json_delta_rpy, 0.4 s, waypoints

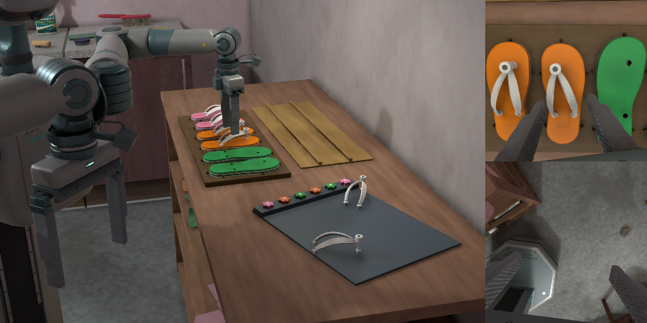R 473 -291 250, 0 0 -100, 0 -100 0, 128. L 127 698 81, 0 1 -100, 78 -63 0, 60. Base. Camera 1112 -924 753, -47 80 -38, 87 49 -3

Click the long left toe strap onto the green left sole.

{"right": {"position": {"x": 0.7, "y": 0.2, "z": -0.1}}, "left": {"position": {"x": 111.0, "y": -95.2, "z": 19.5}, "rotation": {"roll": -0.4, "pitch": -0.1, "yaw": -7.7}, "grip": 0.51}}
